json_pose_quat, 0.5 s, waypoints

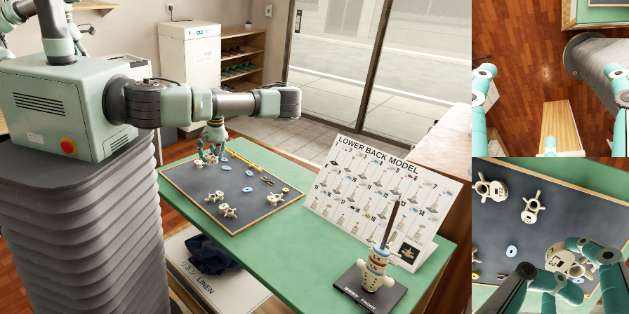R 397 -238 158, 6 5 -100, 70 71 8, 44, tips 0 28 102, 29 14 149, -27 12 149. L 344 294 454, 0 0 -100, 0 -100 0, 142, tips 0 82 147, 71 -41 147, -71 -41 147. Base. Camera -592 -663 778, 82 28 -49, 34 -94 3
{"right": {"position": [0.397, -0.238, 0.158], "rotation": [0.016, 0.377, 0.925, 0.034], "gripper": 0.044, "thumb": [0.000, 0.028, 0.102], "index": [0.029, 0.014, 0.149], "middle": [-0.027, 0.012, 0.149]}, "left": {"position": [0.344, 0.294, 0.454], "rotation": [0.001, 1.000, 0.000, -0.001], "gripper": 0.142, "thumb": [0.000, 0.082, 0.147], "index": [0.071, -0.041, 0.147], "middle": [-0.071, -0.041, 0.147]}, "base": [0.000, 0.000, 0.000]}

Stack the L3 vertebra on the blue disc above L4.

{"right": {"position": [0.340, -0.431, 0.268], "rotation": [0.035, 0.548, 0.835, 0.040], "gripper": 0.029, "index": [0.018, 0.011, 0.146], "middle": [-0.016, 0.011, 0.146]}, "left": {"rotation": [0.000, 1.000, 0.000, -0.001]}}
